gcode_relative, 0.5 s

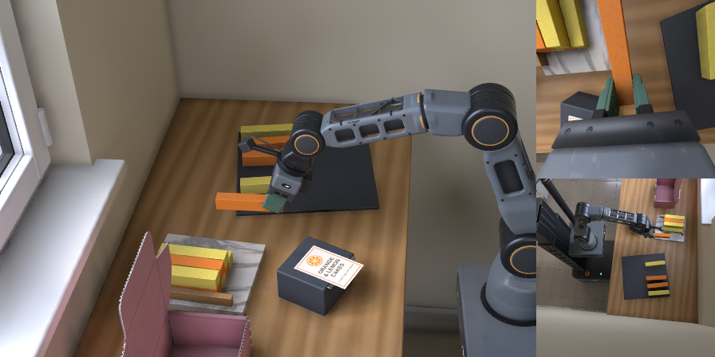R 574 -35 125, 41 -3 -91, -6 -100 1, 23. Camera 388 1377 1292, 11 -78 -61, -99 -9 -6

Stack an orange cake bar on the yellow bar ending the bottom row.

G91 G1 X37.0 Y76.4 Z-12.7 A-0.1 B-0.7 C-4.0 S22.4
